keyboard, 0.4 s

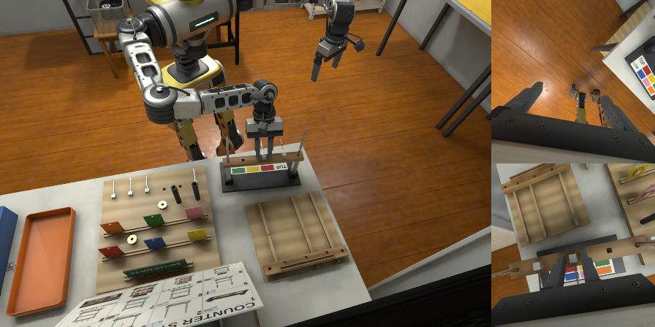R 81 739 542, 5 91 -42, -99 0 -13, 28. L 307 644 854, 0 100 0, -74 0 -67, 110. Base. Camera 898, 2 83 56, 100 -3 0

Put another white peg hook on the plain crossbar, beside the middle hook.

R> a7 r20 w2
